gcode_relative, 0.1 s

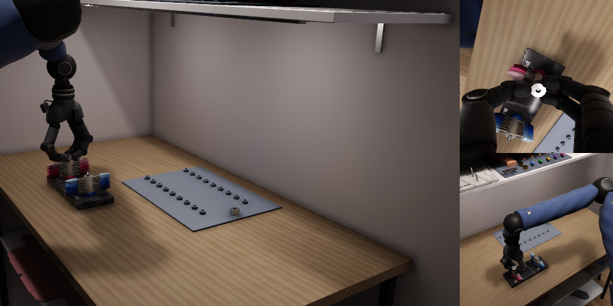R 627 -475 78, 0 0 -100, 96 -26 0, 13, tips 0 -19 158, 15 17 160, -15 17 159. Base. Camera -592 -1293 534, 92 26 -29, 28 -96 3

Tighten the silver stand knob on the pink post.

G91 G1 X0.0 Y0.0 Z0.0 A0.0 B0.0 C0.4 S0.3
M100 (thumb) 0.0 -1.3 0.6
M100 (index) 0.0 0.9 1.0
